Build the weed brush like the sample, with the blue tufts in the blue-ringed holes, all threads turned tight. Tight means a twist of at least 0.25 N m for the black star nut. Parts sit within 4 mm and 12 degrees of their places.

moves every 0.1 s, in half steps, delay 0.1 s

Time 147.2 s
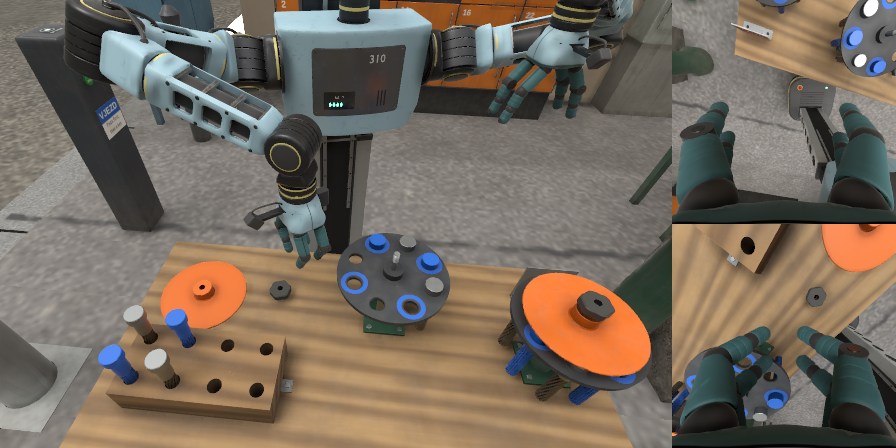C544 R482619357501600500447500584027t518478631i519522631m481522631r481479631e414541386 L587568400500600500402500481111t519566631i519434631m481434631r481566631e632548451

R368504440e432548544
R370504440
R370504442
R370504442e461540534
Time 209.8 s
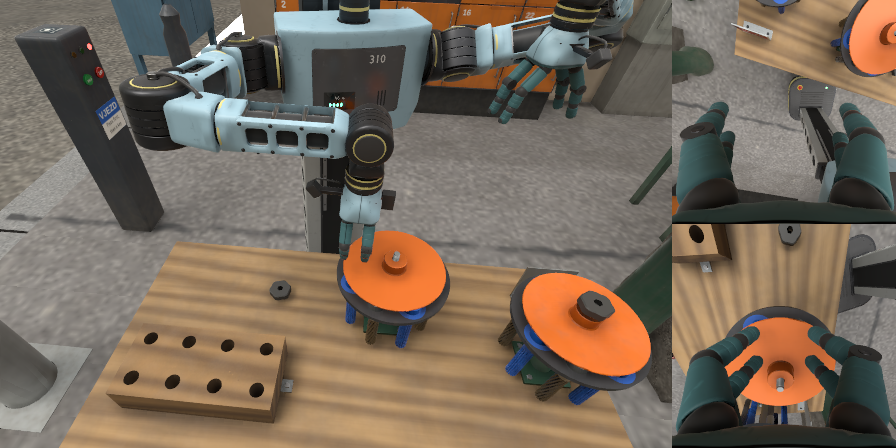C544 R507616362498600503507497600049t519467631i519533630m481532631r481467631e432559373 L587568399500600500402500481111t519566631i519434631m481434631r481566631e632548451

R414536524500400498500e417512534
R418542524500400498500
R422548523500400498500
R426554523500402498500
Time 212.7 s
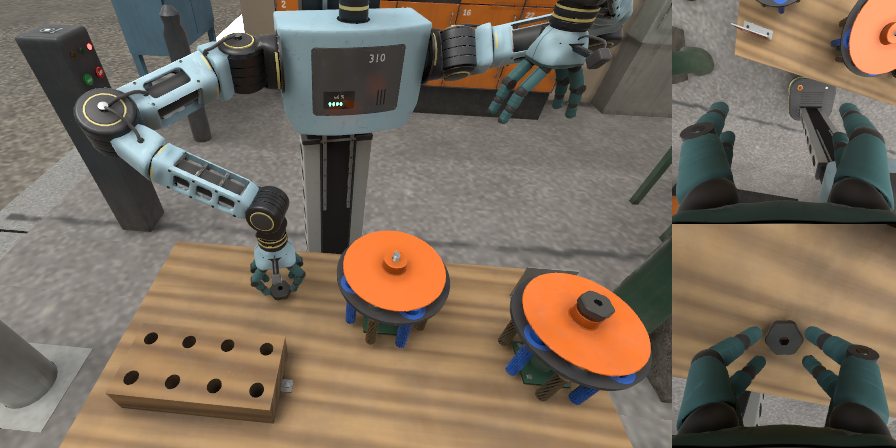C544 R468663372500600500402500481042t519470630i519528630m481528630r481471631e401575392 L587568399500600500402500481111t519566631i519434631m481434631r481566631e632547451

R498526502
Rm500504501
R500504502
Rt500506500i500494500m500494500r500507500
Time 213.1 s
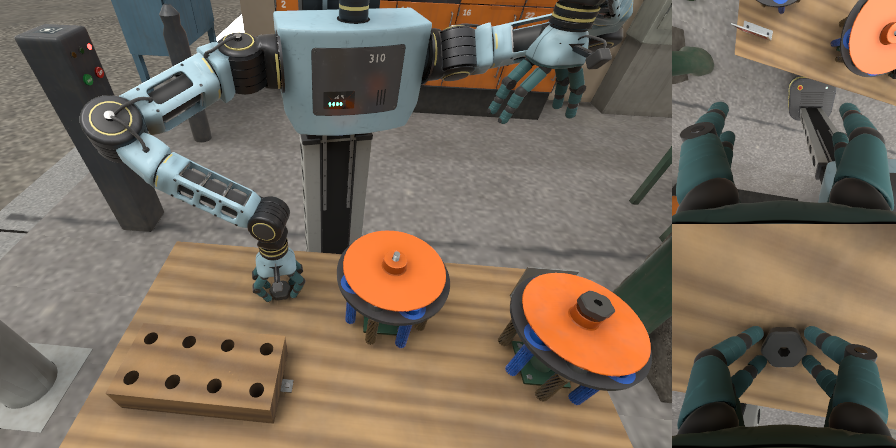C544 R468668372500600500402500481042t519471631i519529631m481529631r481471631e403577391 L587568399500600500402500481111t519566631i519434631m481434631r481566631e632547451

R500500502500498500500t500513500i500488500m500488500r500513500
Ri500488500m500488500
Rt500506500i500499500m500494500r500503500
Rt500504498i500493498m500493498r500508497
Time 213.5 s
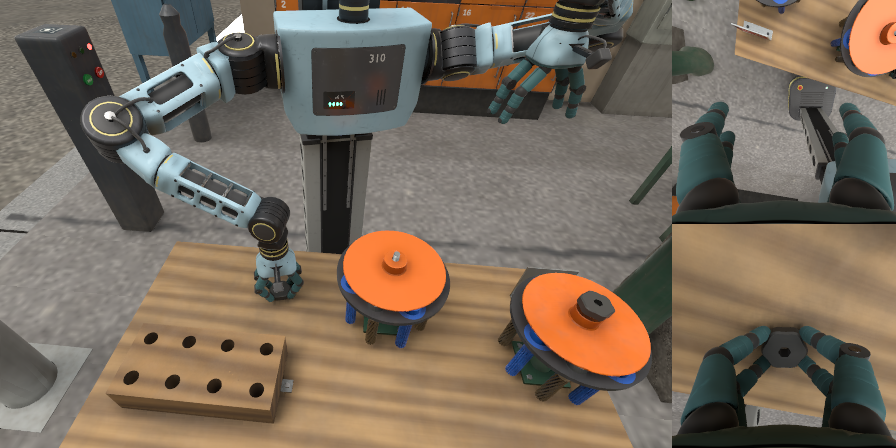C544 R468668372500600500402500480027t519480632i519523632m481522632r481478632e403578391 L587568399500600500402500481111t519566631i519434631m481434631r481566631e632547451

Rt499512494i500480492m500480492r500521491
Rt499520491i500469486m500469485r500531485
Rt499520491i500468485m500468484r500531484
hold
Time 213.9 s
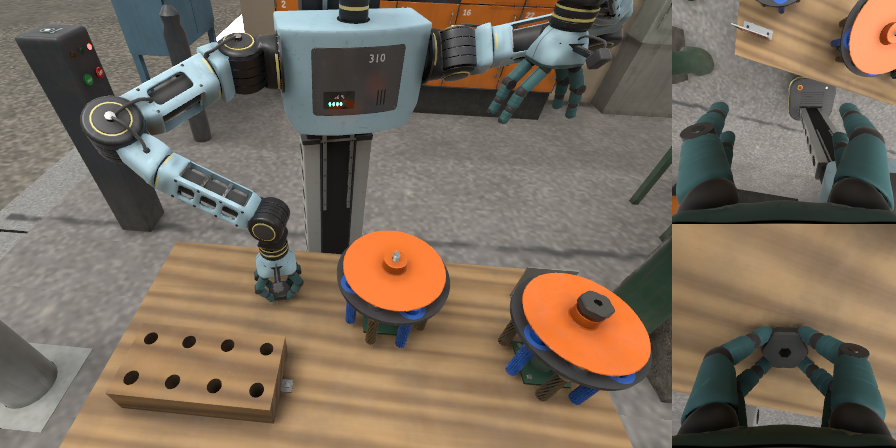C544 R468668372500600500402500480023t519482630i519521631m481521631r481481631e403578391 L587568399500600500402500481111t519566631i519434631m481434631r481566631e632547451

Rr500530485
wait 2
R500474500
R502444500500496500500
R512410497500484500500
R526386494500464500500
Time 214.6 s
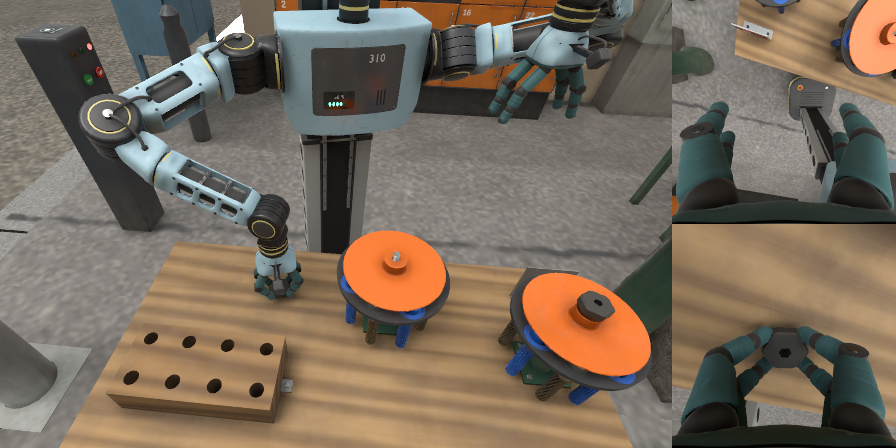C544 R468665372500600500402500479023t519482630i519521631m481521631r481481631e402576391 L587568399500600500402500481111t519566631i519434631m481434631r481566631e632547451

R543380488500440500500e514454479
R557384483500420500500
R566394480500406500500
R572400479500400502500
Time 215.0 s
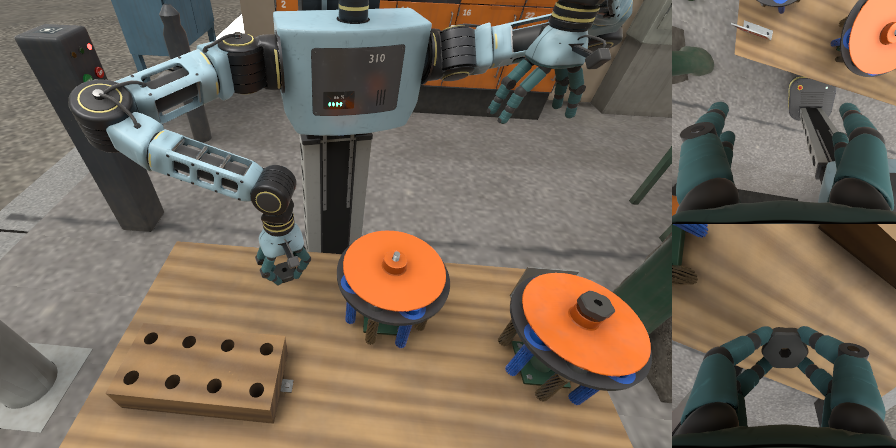C544 R474647370501600500411501454023t519482630i519521631m481521631r481481631e403570389 L587568400500600500402500481111t519566631i519434631m481434631r481566631e632547451

R574406479500398502500
R576408479500398500500
R578412477500398500500
R580416477500398498500e573464461
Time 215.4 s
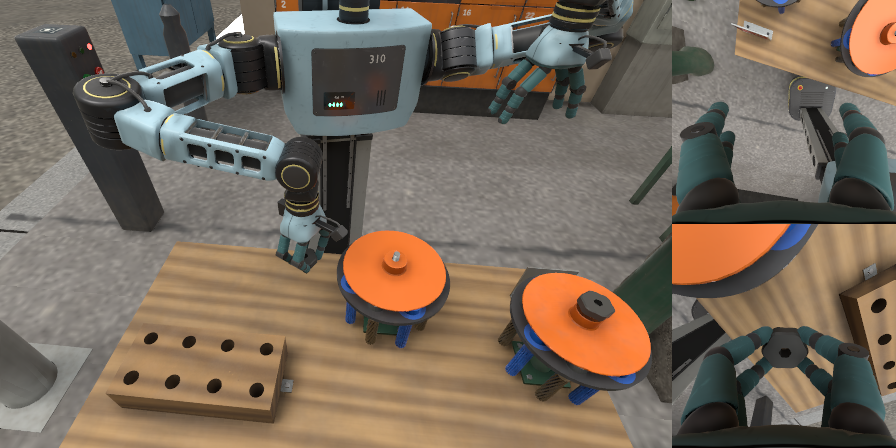C544 R486631366500600500450500413023t519482630i519521631m481521631r481481631e412564382 L587568399500600500402500481111t519566631i519434631m481434631r481566631e632547451

R582420476498398500500e575460465
R586422474498398500500
R590426474498398500500
R592428473500398498500
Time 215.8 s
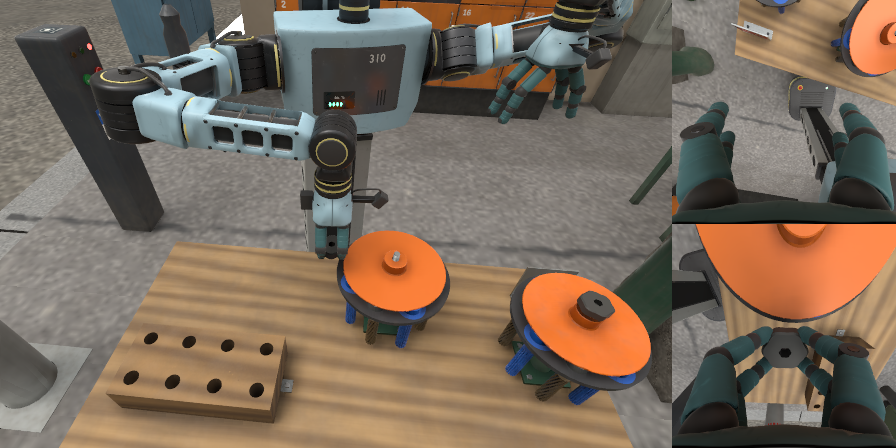C544 R499618362500600500506500400023t519482630i519521631m481521631r481481631e424558376 L587568399500600500402500481111t519566631i519434631m481434631r481566631e632547451

R594434473500398498500
R594436473500398498500
R586448474498406500500
R574464477498418500500
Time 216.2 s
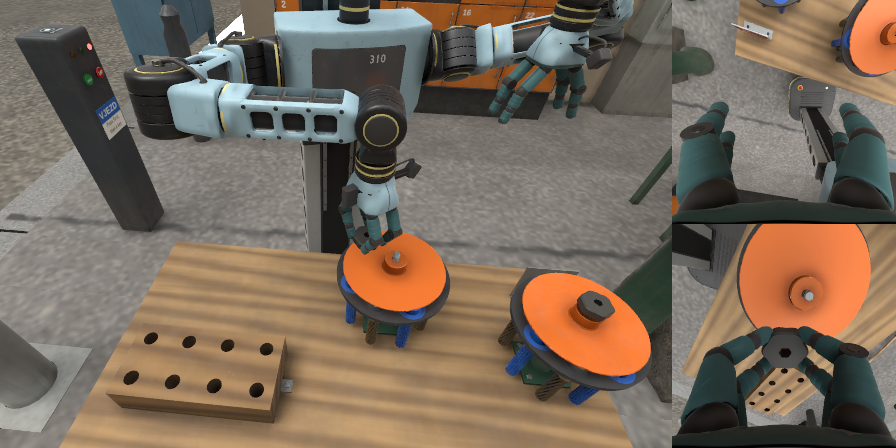C544 R515607357500600500559500419023t519482630i519521631m481521631r481481631e440554372 L587568399500600500402500481111t519566631i519434631m481434631r481566631e632547451

R551490485498444498500
R526510494t499518493i500469485m500468484
R508516499
hold
